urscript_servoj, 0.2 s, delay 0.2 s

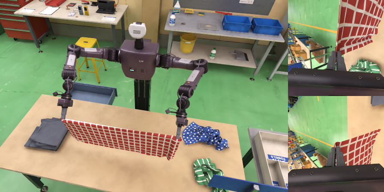R joints 125 61 -121 88 -46 -5 27, 693 -375 1191, 75 1 -67, -67 0 -75, 2. L joints 128 61 -126 89 -45 -4 -152, 691 380 1191, 75 -1 -67, -67 0 -75, 3. Torso joints 794. Base. Camera 1369 291 2217, -68 -13 -72, -20 98 1
servoj([2.1752, 1.0594, -2.1181, 1.5425, -0.8056, -0.0887, 0.4788]) # right
rq_move(250) # right
servoj([2.2274, 1.0570, -2.1909, 1.5519, -0.7813, -0.0722, -2.6495]) # left
rq_move(249) # left
set_torso([0.794])
set_base([0.000, 0.000, 0.0000])

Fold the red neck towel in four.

servoj([2.1780, 1.0619, -2.1195, 1.5444, -0.8118, -0.0953, 0.4808]) # right
rq_move(255) # right
servoj([2.2305, 1.0605, -2.1918, 1.5539, -0.7865, -0.0784, -2.6469]) # left
rq_move(255) # left
set_base([0.000, 0.000, 0.0002])
